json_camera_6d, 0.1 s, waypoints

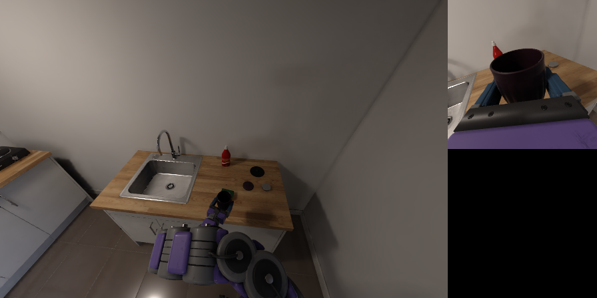R 5 298 860, 42 -47 77, 90 28 -33, 82. Base. Head 6 39. Camera 981, 0 -78 -63
{"arm": {"position": [0.005, 0.298, 0.860], "rotation": [0.059, -0.836, -0.546, 0.903, 0.277, -0.327], "gripper": 0.082}, "base": [0.000, 0.000, 0.000], "head": [0.101, 0.680]}

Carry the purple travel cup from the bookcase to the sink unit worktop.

{"arm": {"position": [0.023, 0.322, 0.930], "rotation": [0.030, -0.842, -0.538, 0.975, 0.142, -0.168], "gripper": 0.056}, "base": [0.000, 0.000, 0.000], "head": [0.097, 0.681]}
